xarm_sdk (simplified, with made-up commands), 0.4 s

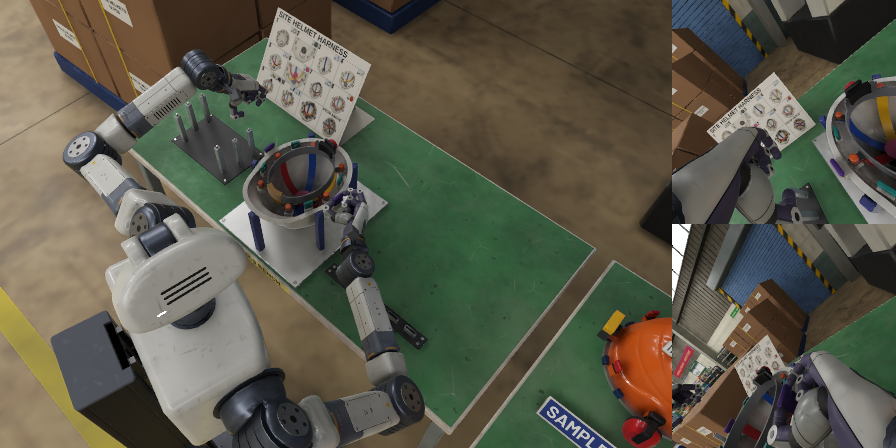R 491 278 984, -15 98 -10, 99 15 1, 18, tips 17 24 106, 17 69 107, 6 45 64, -10 41 57, -22 42 52. L 419 600 1050, 0 0 -100, -97 -23 0, 27, tips 16 -18 106, 16 -76 108, 6 -44 74, -10 -40 66, -22 -39 60. Base. Camera 44 -451 2113, 29 48 -83, 85 -53 0
right.set_servo_cartesian([491.0, 278.4, 984.1, 174.3, -84.5, 104.5])
right.set_gripper_position(160)
right.move_thumb(16.8, 23.9, 106.2)
right.move_index(17.0, 69.2, 107.4)
right.move_middle(6.2, 44.8, 63.9)
right.move_ring(-9.6, 41.5, 57.3)
right.move_little(-21.8, 41.6, 52.0)
left.set_servo_cartesian([419.3, 599.7, 1050.1, 179.9, -0.2, -76.9])
left.set_gripper_position(236)
left.move_thumb(16.5, -18.2, 106.3)
left.move_index(16.4, -76.1, 107.9)
left.move_middle(6.1, -43.7, 74.0)
left.move_ring(-9.8, -40.1, 65.8)
left.move_little(-21.7, -39.4, 59.7)
base.move(0.0, 0.0, 0.0)

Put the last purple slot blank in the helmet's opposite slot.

right.set_servo_cartesian([493.5, 295.8, 969.2, 152.9, -89.2, 128.7])
right.set_gripper_position(28)
right.move_thumb(16.6, 25.7, 105.5)
right.move_index(18.0, 64.2, 106.4)
right.move_middle(6.3, 44.9, 63.9)
right.move_ring(-10.2, 42.1, 57.3)
right.move_little(-21.5, 41.6, 51.8)
left.set_servo_cartesian([419.1, 599.6, 1050.2, 179.9, -0.2, -76.9])
left.move_thumb(16.4, -18.3, 106.2)
left.move_index(16.5, -75.9, 107.9)
left.move_middle(6.1, -43.8, 73.7)
left.move_ring(-9.9, -40.0, 65.8)
left.move_little(-21.4, -39.5, 59.4)
